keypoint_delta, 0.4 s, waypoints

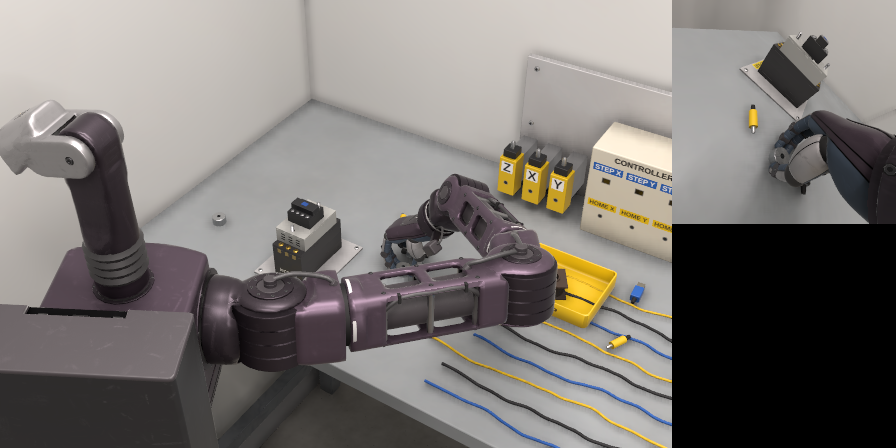R 69 1030 1141, 0 100 0, -81 0 58, 17, tips 13 25 104, 20 54 105, 5 55 105, -8 33 52, -17 33 47. Base. Camera 1042, -3 63 77, 100 4 0

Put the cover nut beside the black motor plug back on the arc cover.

R500486500489500508511500492t501511497i499493498m500495498r500500498l500500498 B500500500
